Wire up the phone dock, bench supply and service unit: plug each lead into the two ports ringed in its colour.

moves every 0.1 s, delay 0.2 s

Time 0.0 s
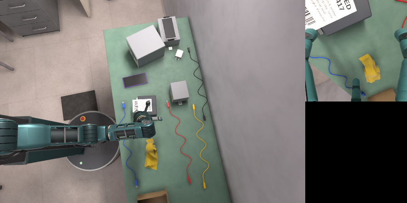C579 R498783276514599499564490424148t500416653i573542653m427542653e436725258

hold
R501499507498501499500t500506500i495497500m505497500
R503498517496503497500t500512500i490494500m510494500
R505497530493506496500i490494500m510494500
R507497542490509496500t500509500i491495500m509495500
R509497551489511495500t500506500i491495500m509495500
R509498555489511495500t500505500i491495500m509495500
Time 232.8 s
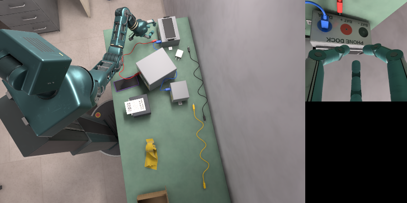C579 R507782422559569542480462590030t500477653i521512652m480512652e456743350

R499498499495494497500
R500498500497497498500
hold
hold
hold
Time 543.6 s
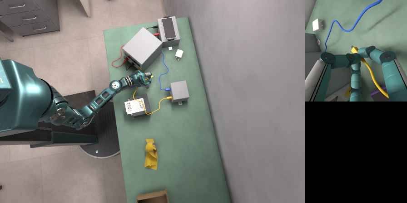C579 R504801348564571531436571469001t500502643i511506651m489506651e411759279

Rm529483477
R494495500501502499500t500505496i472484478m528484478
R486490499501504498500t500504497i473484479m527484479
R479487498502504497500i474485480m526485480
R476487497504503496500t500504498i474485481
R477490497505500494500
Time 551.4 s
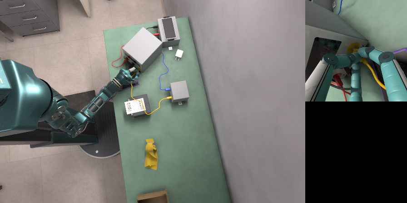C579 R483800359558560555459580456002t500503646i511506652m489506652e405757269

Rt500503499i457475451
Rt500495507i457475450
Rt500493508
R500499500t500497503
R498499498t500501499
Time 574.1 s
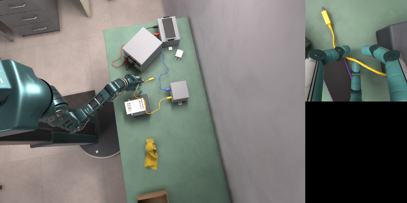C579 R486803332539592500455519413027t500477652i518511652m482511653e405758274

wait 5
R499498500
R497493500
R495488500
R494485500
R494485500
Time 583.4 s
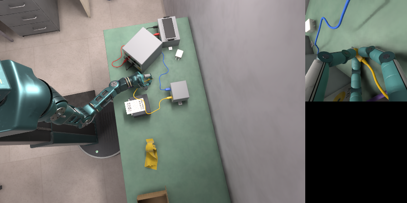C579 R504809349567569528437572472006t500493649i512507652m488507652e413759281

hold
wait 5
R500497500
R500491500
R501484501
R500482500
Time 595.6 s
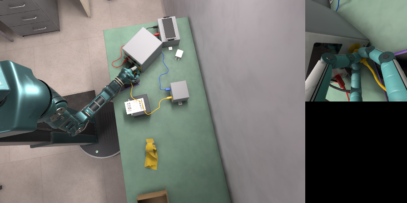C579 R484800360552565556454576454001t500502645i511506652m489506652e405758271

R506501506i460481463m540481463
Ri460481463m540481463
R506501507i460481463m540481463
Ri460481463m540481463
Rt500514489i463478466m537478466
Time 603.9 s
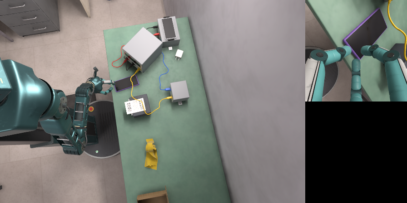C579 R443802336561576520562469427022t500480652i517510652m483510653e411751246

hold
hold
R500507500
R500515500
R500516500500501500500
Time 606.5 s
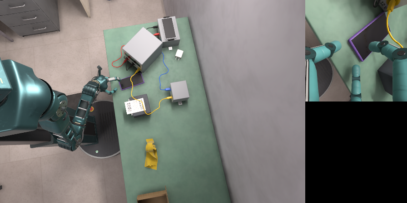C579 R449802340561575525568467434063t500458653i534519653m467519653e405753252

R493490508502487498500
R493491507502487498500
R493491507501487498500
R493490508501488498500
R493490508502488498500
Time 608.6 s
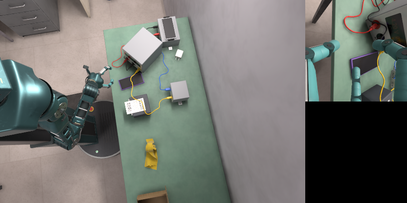C579 R440791350546568557589463473070t500457653i538522652m463522653e401753254

done
